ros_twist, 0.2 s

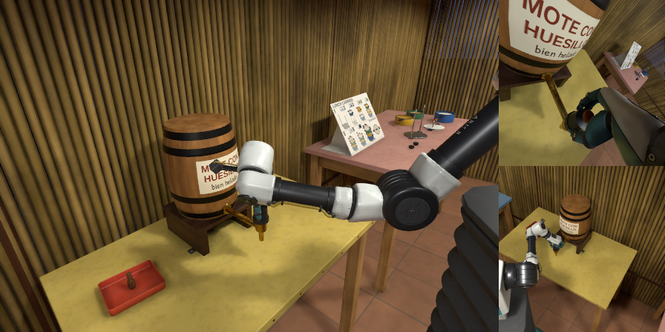R 516 -328 182, -1 1 -100, -3 -100 0, 36, tips 16 21 124, 24 72 125, 6 72 125, -10 43 56, -22 42 51. Base. Camera 414 359 621, 17 -90 -40, -99 -16 -5

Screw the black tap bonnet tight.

twist: {linear: {x: -0.004, y: -0.002, z: 0.003}, angular: {x: 0.03, y: -0.03, z: 2.11}}
gripper: {position: 0.048}
thumb: {thumb_x: -0.001, thumb_y: -0.030, thumb_z: 0.001}
index: {index_x: 0.001, index_y: 0.025, index_z: 0.000}
middle: {middle_x: 0.000, middle_y: 0.024, middle_z: 0.001}
ring: {ring_x: 0.001, ring_y: -0.013, ring_z: 0.015}
little: {little_x: -0.003, little_y: 0.001, little_z: 0.014}
cmd_vel: {linear: {x: 0.000, y: 0.000}, angular: {z: 0.00}}
